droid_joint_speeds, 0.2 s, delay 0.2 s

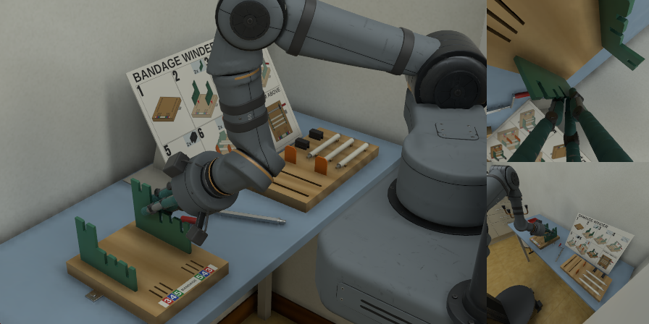R joints 60 -96 65 125 53 -72 27, 590 21 86, 80 -1 -60, 0 100 -1, 11. Torso joints 772. Base. Camera -183 723 766, 54 -68 -49, -78 -62 0

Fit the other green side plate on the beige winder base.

[0.02, 0.01, 0.05, -0.03, -0.02, -0.03, 0.02, 1.00, 0.000, 0.000, 0.000, 0.00]
